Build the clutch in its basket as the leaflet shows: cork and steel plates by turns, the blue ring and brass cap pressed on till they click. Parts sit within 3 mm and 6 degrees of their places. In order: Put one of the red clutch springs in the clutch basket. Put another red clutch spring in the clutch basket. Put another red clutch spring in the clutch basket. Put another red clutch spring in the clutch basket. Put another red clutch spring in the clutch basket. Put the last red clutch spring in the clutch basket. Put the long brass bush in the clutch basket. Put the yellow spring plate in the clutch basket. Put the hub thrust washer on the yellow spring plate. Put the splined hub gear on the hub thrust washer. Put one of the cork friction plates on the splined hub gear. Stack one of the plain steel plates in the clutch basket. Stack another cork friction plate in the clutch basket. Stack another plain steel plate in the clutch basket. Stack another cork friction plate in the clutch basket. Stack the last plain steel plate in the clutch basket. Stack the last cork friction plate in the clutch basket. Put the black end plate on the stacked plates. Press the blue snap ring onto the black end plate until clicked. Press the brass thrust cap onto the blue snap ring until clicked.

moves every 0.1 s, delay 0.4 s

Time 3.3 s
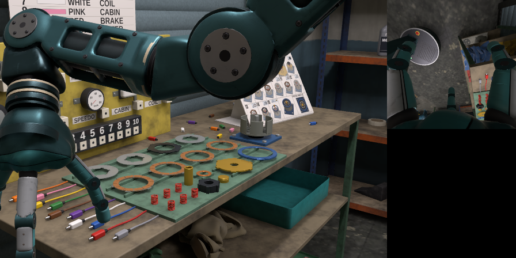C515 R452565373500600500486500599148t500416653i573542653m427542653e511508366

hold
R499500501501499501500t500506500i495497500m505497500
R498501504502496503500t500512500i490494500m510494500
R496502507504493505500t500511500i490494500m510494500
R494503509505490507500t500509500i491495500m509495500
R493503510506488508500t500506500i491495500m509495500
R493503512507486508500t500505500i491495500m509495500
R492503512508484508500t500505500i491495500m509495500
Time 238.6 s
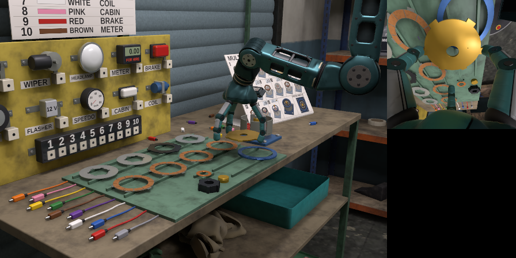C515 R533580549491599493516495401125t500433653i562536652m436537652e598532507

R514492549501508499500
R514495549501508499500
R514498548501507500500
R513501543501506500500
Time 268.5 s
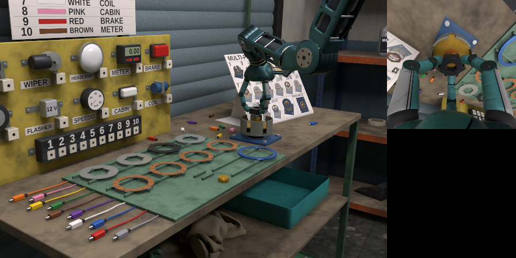C515 R555574603499600500440500420043t500471653i525514654m473516654e581525534

hold
R500499500
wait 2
R500503500
R501507501499500500500
R501508500
R500506500
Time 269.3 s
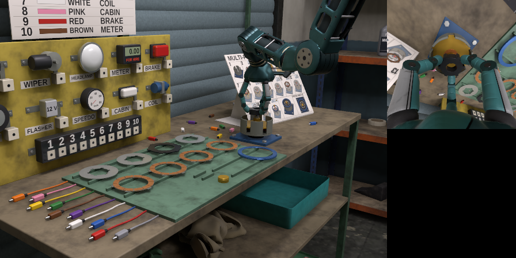C515 R555574603499600500440500420043t500471653i525514654m473516654e581525534

R500504500
R500503500
R500502500
R500502499
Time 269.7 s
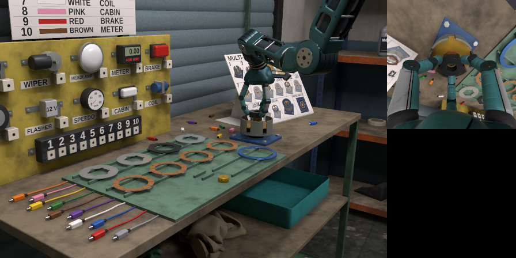C515 R555578603499600499440499420043t500471653i525514654m473516654e581525534

hold
hold
hold
R500503500
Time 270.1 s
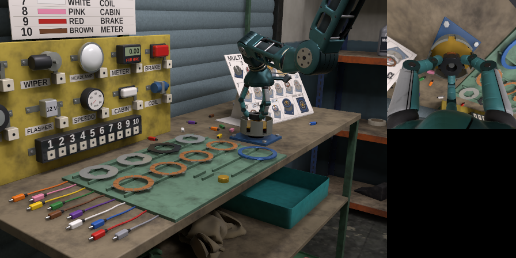C515 R555579603500600499440499420043t500471653i525514654m473516654e581525534

R500507500
R500508500
R500507500
R500504500
R500502500
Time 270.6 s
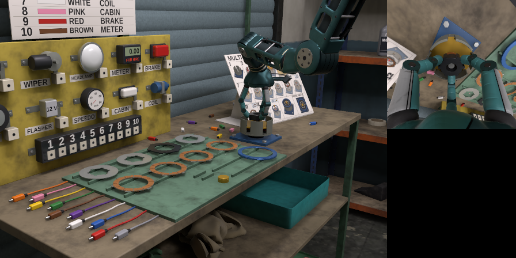C515 R555580603500600499440499420043t500471653i525514654m473516654e581525534

hold
R500500500
hold
hold
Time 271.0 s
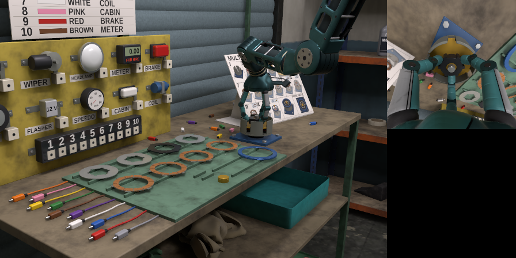C515 R555583603500600499440499420043t500471653i525514654m473516654e581525534

Rt500488500i508505500m491505500
Rt500489499
Rt500489499
Rt500497500m495503499
Rt500502500i500500499m499501498
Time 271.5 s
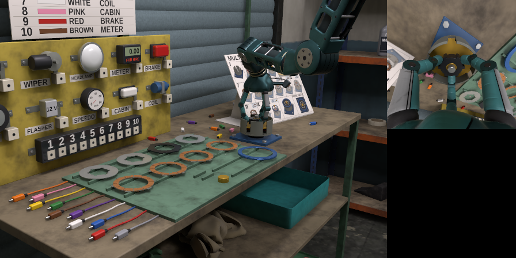C515 R555583603499600500440499420044t500470653i525515654m473516654e581525534

Rt500504501m500500499
hold
Rm501500499
hold
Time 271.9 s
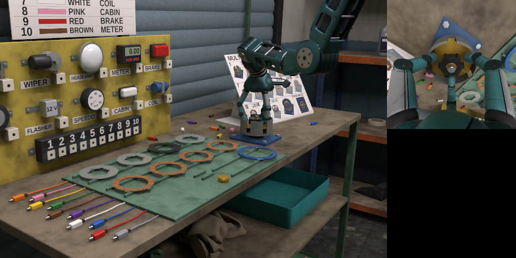C515 R555583603499600500440499420064t500459652i533519654m464521654e581525534

hold
R500493500
R500486500
R500486500
R500491500
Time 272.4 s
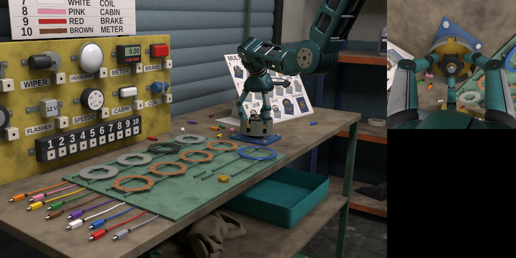C515 R555583603499600500440499420059t500463653i532518653m465520652e581525534

R500496500
R500498500
hold
hold
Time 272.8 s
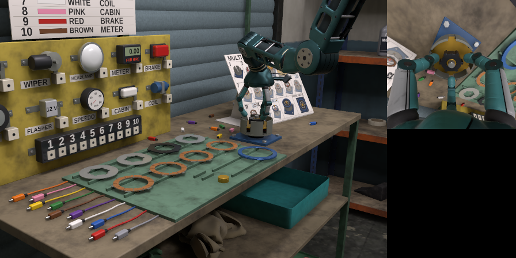C515 R555578603499600500440499420059t500463653i532518653m465520652e581525534

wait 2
R500499500e500503500
Re500507500
Re500510501
Re499512501
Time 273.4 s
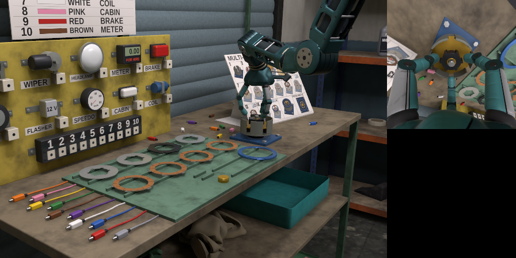C515 R555578603499600500440499420059t500463653i532518653m465520652e581525534

Re499515502
Re498517503
R500499500e498518503
Re498518504
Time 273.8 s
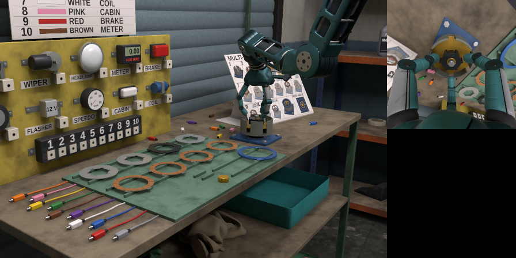C515 R555577603499600500440499420059t500463653i532518653m465520652e581528535

Re497518504
Re497518505
Re497518505
Re496518506
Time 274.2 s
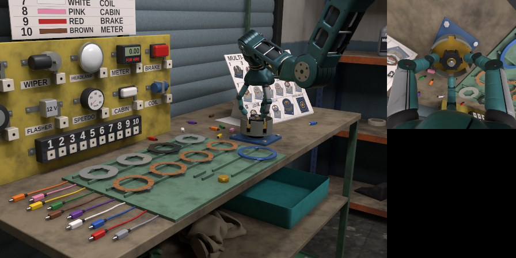C515 R555577603499600500440499420059t500463653i532518653m465520652e580536536

R500500500e496518506
Re496515506
R500501500e497512505
Re498509503
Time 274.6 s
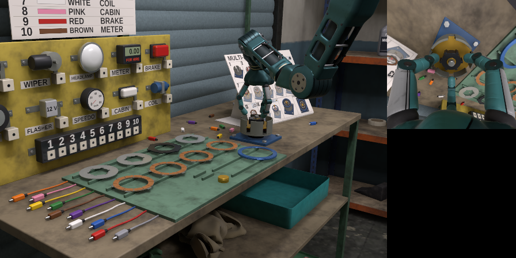C515 R555577603499600500440499420059t500463653i532518653m465520652e579543538

hold
hold
hold
hold
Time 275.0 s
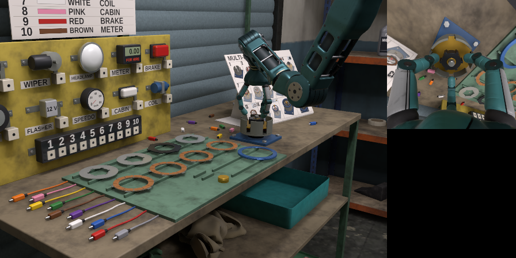C515 R555578603499600500440499420059t500463653i532518653m465520652e578549540

R495496494500498500500t500490500i509505500m494503501
R489491487500496501500t500484500i514508500m489506501
R482488477500493501500t500481500i517510500m486508500
R476488469500491501500t500482500i517510500m485509500
R470492462500488501500t500483499i516509499m484509499
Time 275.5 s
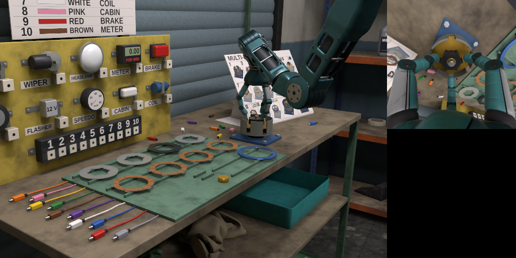C515 R555577603499600500440499420060t500463653i532518653m465520652e577549540

R466496458500486501500t500484499i515509499m485509499
R464500455499485501500
R464503455499485501500m495503500
R464505456499485502500
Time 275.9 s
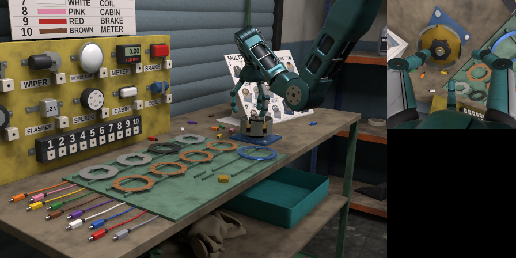C515 R547573593498600500449499414103t500439653i552530653m449530653e575550534

R464506456499485502500
R464508455499485502500
R464509455499485502500
R464509456499485502500
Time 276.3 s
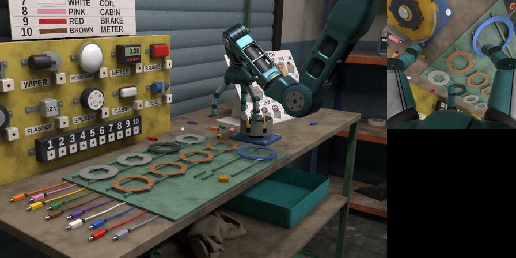C515 R532573575497600500469499405130t500427652i564537652m436537652e572552525

R464509456499486502500
R464510456499486501500
R464510456499485501500
R464510456498485502500
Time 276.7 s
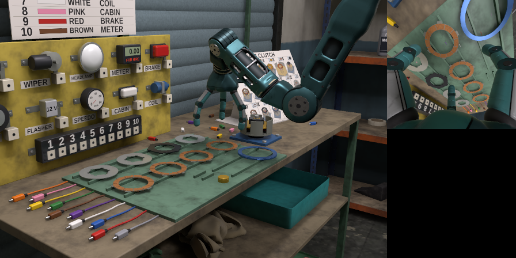C515 R519576559495600498487498401131t500426652i564537652m436537653e570553519

R464510455498486502500
R464510456499487502500
R465510456499487502500
R468509460499488502500
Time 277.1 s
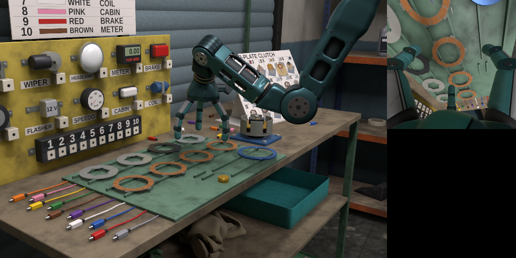C515 R502580538495600496511497401131t500426652i564537652m436537653e564551511

R473508466499491501500
R480508476499494501500
R488507486499496501500
R495505494
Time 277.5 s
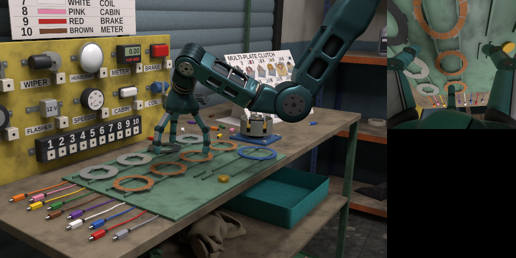C515 R487584520494600494530496405131t500426652i564537652m436537653e557548505

R499504498
R500502500
hold
hold
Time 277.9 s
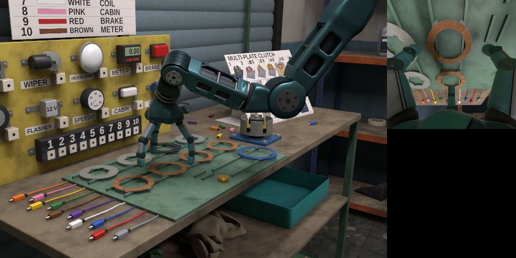C515 R480587511494600492537495407131t500426652i564537652m436537653e554546503

hold
hold
R497502496500499500500
R493505492
R494508493
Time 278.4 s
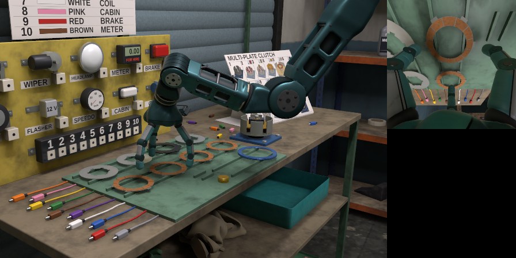C515 R480588510494599492538495408131t500426652i564537652m436537653e554546503

R497509497
R500511500
R500511501
R501509501
R501505502
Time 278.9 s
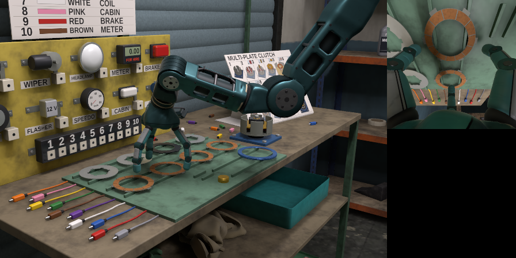C515 R478591508494599492539495408131t500426652i564537652m436537653e553545502

R501502504
R501501505
R502500505
R503500505
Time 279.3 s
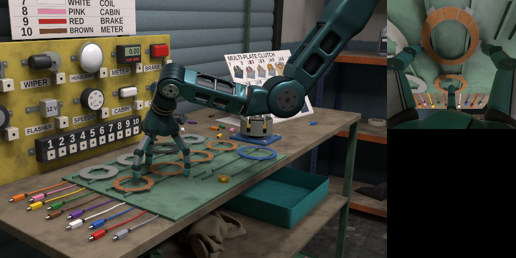C515 R478595508494599492539495408131t500426652i564537652m436537653e553545502

R503500504
hold
hold
R500500500
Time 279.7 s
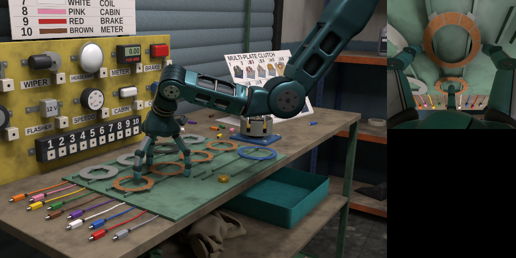C515 R478595510494599492539495408131t500426652i564537652m436537653e554546503

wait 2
Rt500505501i494496501
hold
Ri494497500
Rt500503500i493496501
Ri491495501
Rt500503499i489494501
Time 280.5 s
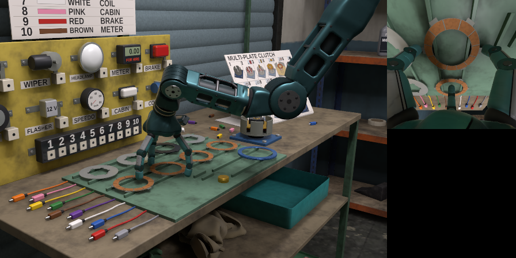C515 R479595511494599492539495408127t500429653i561535653m436537653e555546503

hold
Rt500506500i489494501
Rt500510501i489494501
hold
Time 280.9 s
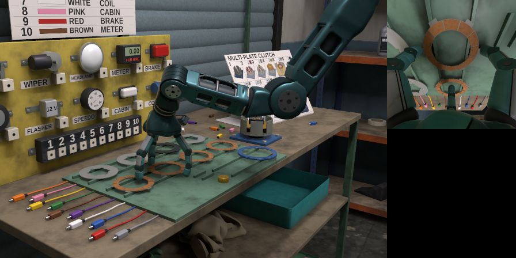C515 R479595511494599492539495408126t500429652i559534653m436537653e555546503

hold
R500498500
R500495500
R500493500
R501492501
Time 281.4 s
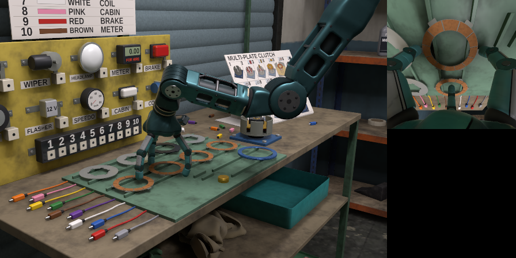C515 R479595511494599492539495408125t500428651i558533653m436537653e555546503

R504491506500501500500
R509490512
R516490521500503500500
R523490529500504500500
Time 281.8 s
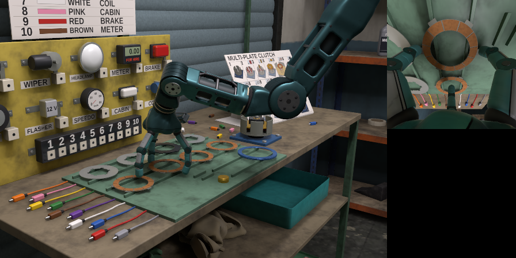C515 R479593511494599492539495408125t500428651i558533653m436537653e554546503

R528490537500505500500
R532490541500506499500
R533490542500506499500
R533490543500507500500
